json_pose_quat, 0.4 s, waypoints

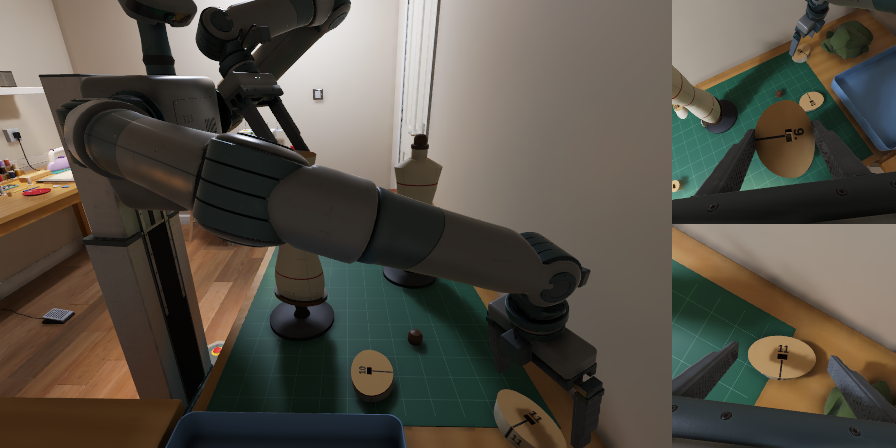R 818 -379 71, 26 13 -96, 45 -89 0, 128. L 391 -145 397, 54 -15 -83, -26 -97 1, 78. Base. Camera 563 -780 528, -13 91 -40, 99 13 -2
{"right": {"position": [0.818, -0.379, 0.071], "rotation": [0.033, -0.962, -0.231, -0.143], "gripper": 0.128}, "left": {"position": [0.391, -0.145, 0.397], "rotation": [0.043, 0.949, -0.123, 0.287], "gripper": 0.078}, "base": [0.000, 0.000, 0.000]}

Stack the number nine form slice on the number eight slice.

{"right": {"position": [0.818, -0.378, 0.072], "rotation": [0.032, -0.962, -0.231, -0.143]}, "left": {"position": [0.391, -0.145, 0.322], "gripper": 0.068}}
